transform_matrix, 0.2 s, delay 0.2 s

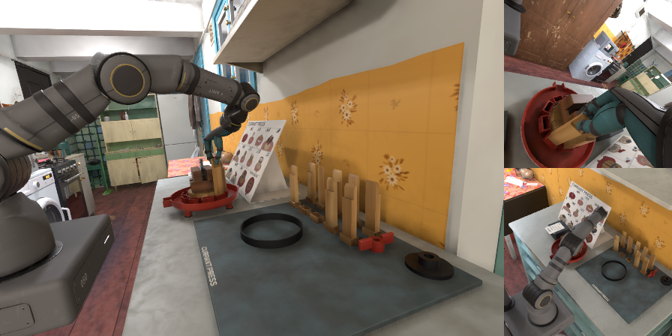R 467 259 160, -8 6 -100, -63 78 9, 3, tips 12 31 105, 17 48 105, 4 47 106. Base. Camera 353 -484 282, 29 93 -20, 95 -31 -8
matrix: -0.777 -0.625 -0.078 0.467 -0.629 0.775 0.056 0.259 0.026 0.092 -0.995 0.160; gripper: 0.003; thumb: 0.012 0.031 0.105; index: 0.017 0.048 0.105; middle: 0.004 0.047 0.106
base: 0.000 0.000 0.000

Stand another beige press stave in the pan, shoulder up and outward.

matrix: -0.777 -0.625 -0.078 0.467 -0.629 0.775 0.056 0.259 0.026 0.092 -0.995 0.149; gripper: 0.000; thumb: 0.013 0.043 0.101; index: 0.017 0.040 0.102; middle: 0.004 0.043 0.104
